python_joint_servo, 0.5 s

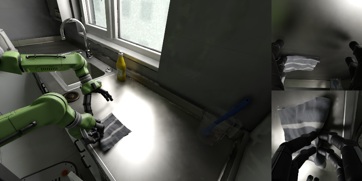R joints -24 -29 21 96 155 71 -6, 409 -77 29, 45 11 -89, -87 -18 -46, 0, tips 18 -6 146, 18 11 146, -18 9 147, -18 -8 147. L joints 1 -25 46 62 52 -83 -136, 462 93 30, 24 -44 -87, 88 48 0, 126, tips 18 72 147, 18 -72 146, -18 -72 146, -18 72 146. Torso joints 835. Camera 380 -439 513, 40 71 -59, 89 -46 5
right.servo_j([-0.410, -0.502, 0.359, 1.668, 2.704, 1.236, -0.111])
right.gripper.move(0.000)
right.move_thumb(0.018, -0.006, 0.146)
right.move_index(0.018, 0.011, 0.146)
right.move_middle(-0.018, 0.009, 0.147)
right.move_ring(-0.018, -0.008, 0.147)
left.servo_j([0.016, -0.433, 0.796, 1.076, 0.903, -1.442, -2.370])
left.gripper.move(0.126)
left.move_thumb(0.018, 0.072, 0.147)
left.move_index(0.018, -0.072, 0.146)
left.move_middle(-0.018, -0.072, 0.146)
left.move_ring(-0.018, 0.072, 0.146)
torso.move(0.835)

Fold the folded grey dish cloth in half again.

right.gripper.move(0.037)
right.move_thumb(0.018, -0.026, 0.147)
right.move_index(0.018, 0.026, 0.147)
right.move_middle(-0.018, 0.027, 0.147)
right.move_ring(-0.018, -0.027, 0.147)
